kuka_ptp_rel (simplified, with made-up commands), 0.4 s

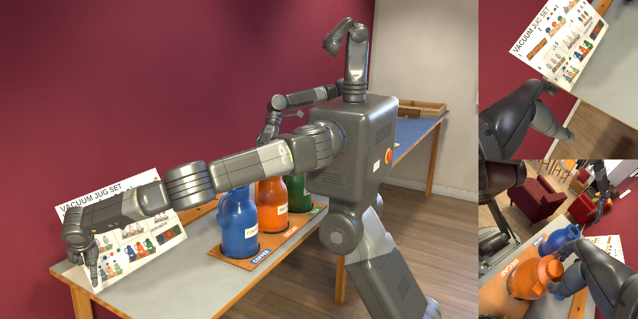R joints 97 58 -103 111 122 -60 -57, 364 -167 289, -1 -1 -100, -17 98 -1, 52, tips 15 13 124, 24 80 126, 6 81 125, -10 40 66, -21 39 60. L joints 81 68 -110 50 145 -48 -73, 485 571 164, 0 0 -100, -86 51 0, 92, tips 15 6 125, 23 -101 125, 6 -100 125, -10 -41 66, -21 -39 59. Torso joints 363. Base. Camera -410 1107 811, 56 -76 -33, -81 -58 -2

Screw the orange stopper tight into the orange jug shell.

R: PTP_REL {A1 -2.18, A2 -4.46, A3 2.66, A4 -5.54, A5 3.79, A6 -9.89, A7 -14.44}
L: PTP_REL {A1 0.16, A2 0.16, A3 -0.08, A4 0.35, A5 -0.18, A6 0.15, A7 0.17}
L: GRIP(92.0)
